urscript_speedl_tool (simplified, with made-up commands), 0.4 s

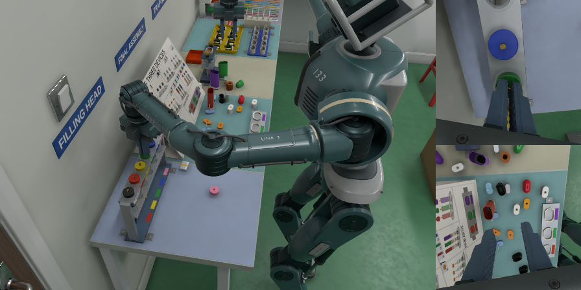R 42 674 1329, 1 100 1, 100 -1 0, 32. L -219 787 810, -1 100 0, 87 1 -50, 5. Base. Camera 991, 0 69 73, 100 0 0

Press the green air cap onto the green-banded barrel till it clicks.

right: speedl(in_tool([0.000, 0.000, 0.000, 0.00, 0.00, 0.00]), a=5)
right: rq_move(181)
left: speedl(in_tool([0.001, 0.002, -0.021, 0.00, 0.00, 0.00]), a=5)
left: rq_move(255)
set_base([0.000, 0.000, 0.000])
